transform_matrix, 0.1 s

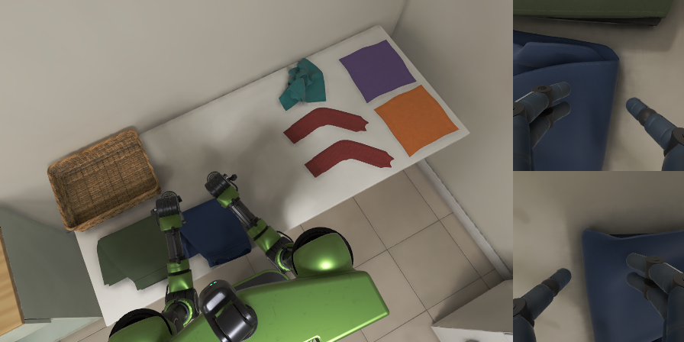R 536 -71 64, -14 0 -99, -99 0 14, 60, tips 0 -39 146, 12 38 147, -12 38 147. L 535 124 64, -14 0 -99, 99 0 -14, 60, tips 0 39 145, 12 -38 147, -12 -38 147. Base. Camera 26 -60 1560, 34 -12 -93, -41 -91 -3
right matrix: 0.002 -0.990 -0.139 0.536 -1.000 -0.002 -0.003 -0.071 0.002 0.139 -0.990 0.064; gripper: 0.060; thumb: 0.000 -0.039 0.146; index: 0.012 0.038 0.147; middle: -0.012 0.038 0.147
left matrix: -0.005 0.990 -0.144 0.535 1.000 0.005 -0.003 0.124 -0.002 -0.144 -0.990 0.064; gripper: 0.060; thumb: 0.000 0.039 0.145; index: 0.012 -0.038 0.147; middle: -0.012 -0.038 0.147
base: 0.000 0.000 0.000

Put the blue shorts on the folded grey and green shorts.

right matrix: 0.002 -0.990 -0.138 0.532 -1.000 -0.001 -0.002 -0.072 0.002 0.138 -0.990 0.046
left matrix: -0.006 0.990 -0.143 0.531 1.000 0.005 -0.003 0.126 -0.002 -0.143 -0.990 0.047; middle: -0.012 -0.037 0.147
